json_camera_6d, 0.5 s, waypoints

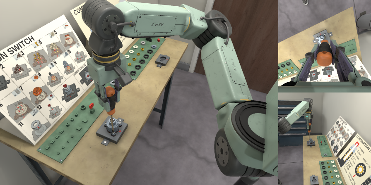R -83 21 595, -4 71 71, -76 44 -48, 30. Base. Camera 1457, 4 -71 -71
{"arm": {"position": [-0.083, 0.021, 0.595], "rotation": [0.654, 0.551, -0.519, -0.756, 0.442, -0.483], "gripper": 0.030}, "base": [0.000, 0.000, 0.000]}

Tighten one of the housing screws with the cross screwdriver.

{"arm": {"position": [-0.084, 0.027, 0.601], "rotation": [0.750, 0.487, -0.448, -0.661, 0.512, -0.548], "gripper": 0.021}, "base": [0.000, 0.000, 0.000]}
